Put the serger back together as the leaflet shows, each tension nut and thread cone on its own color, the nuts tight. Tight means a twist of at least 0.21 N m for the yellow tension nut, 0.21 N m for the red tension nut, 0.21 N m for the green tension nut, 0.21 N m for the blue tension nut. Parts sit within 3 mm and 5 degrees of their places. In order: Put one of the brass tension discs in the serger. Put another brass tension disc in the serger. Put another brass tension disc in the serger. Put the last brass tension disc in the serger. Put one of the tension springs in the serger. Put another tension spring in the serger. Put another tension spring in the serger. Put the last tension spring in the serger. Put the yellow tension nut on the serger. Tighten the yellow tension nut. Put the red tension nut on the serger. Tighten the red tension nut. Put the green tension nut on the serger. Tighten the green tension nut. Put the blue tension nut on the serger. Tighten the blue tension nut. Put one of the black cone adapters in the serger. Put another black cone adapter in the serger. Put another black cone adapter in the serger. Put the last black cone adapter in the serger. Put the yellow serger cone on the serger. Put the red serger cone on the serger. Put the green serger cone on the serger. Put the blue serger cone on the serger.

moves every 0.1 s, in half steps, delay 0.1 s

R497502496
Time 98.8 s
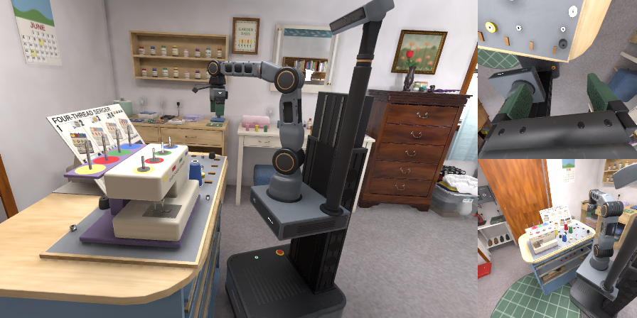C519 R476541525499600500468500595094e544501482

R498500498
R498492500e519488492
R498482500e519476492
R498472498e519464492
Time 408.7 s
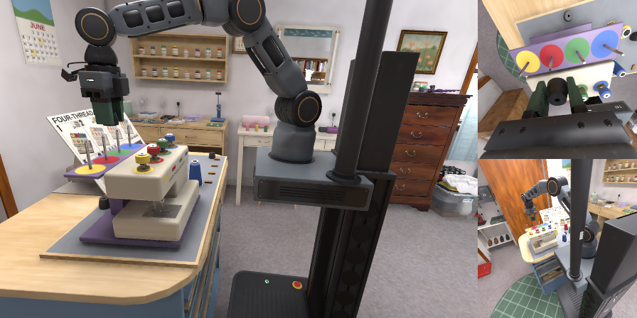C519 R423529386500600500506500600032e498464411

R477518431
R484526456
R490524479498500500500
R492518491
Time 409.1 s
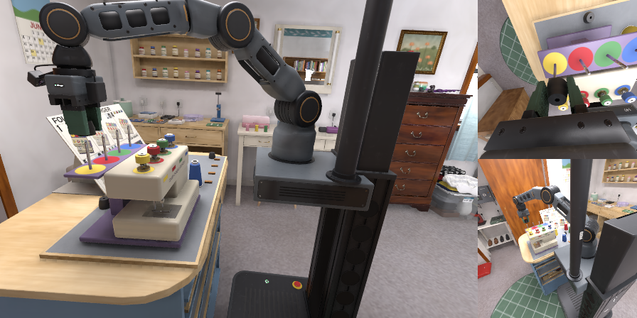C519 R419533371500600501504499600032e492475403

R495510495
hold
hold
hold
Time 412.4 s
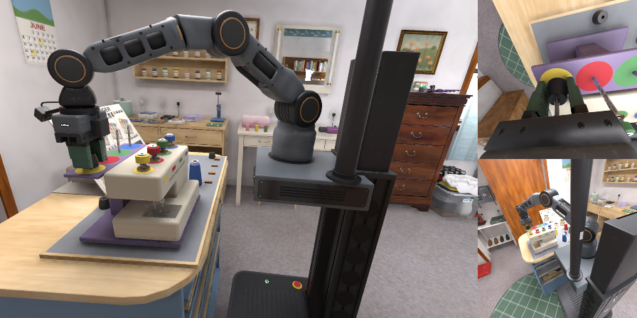C519 R419550371500600500504500600032e489478402

hold
hold
R495502497
hold
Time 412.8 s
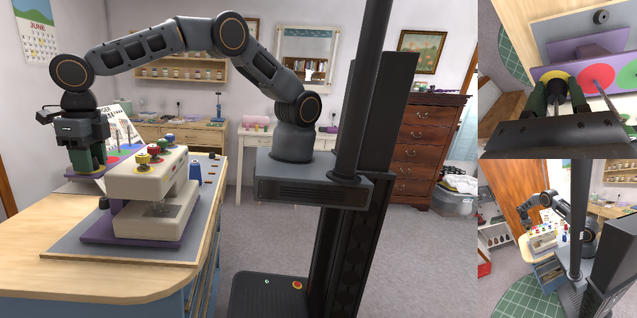C519 R419551371500600500504500600042e489478402

hold
R497502496
hold
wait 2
R495484497
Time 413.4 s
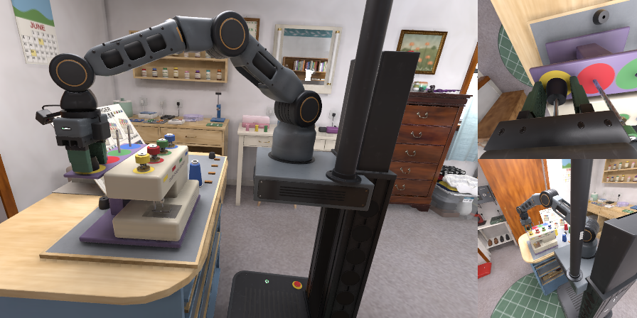C519 R419551371500600500504500600042e489478402

R495464497
R495440497
R497428496
R497428505
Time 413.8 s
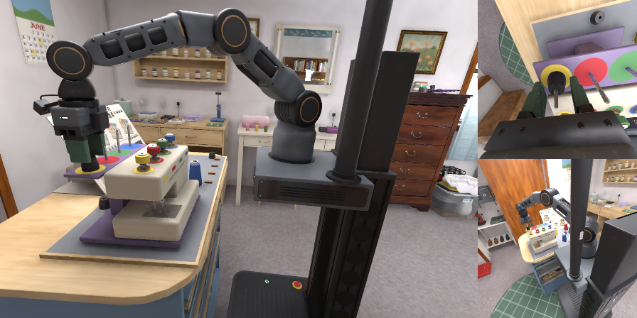C519 R419542371500600500504500600042e491475403

R499444518502498500506
R503458546502496500500
R509474571500492500500
R515488591500486498500
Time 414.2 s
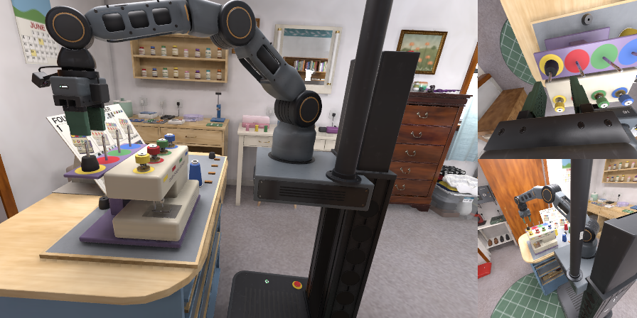C519 R420530378500600500502500600048e495468409

R517496603500482498500
R516504605502480500500
R516510607502478500500
R516514607502478500500
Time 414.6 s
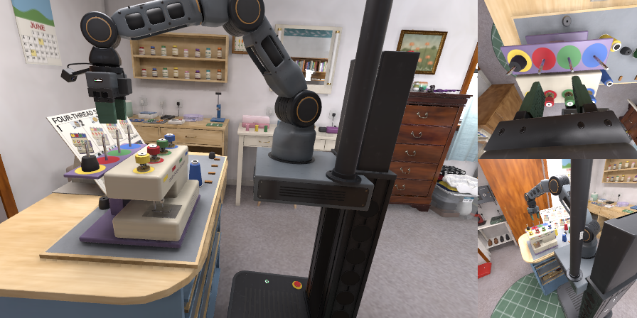C519 R423529397500600500490500600048e500461417

R516516605500478500500
R518518605500478500500
R517522603502478500500
R515528603502478500500
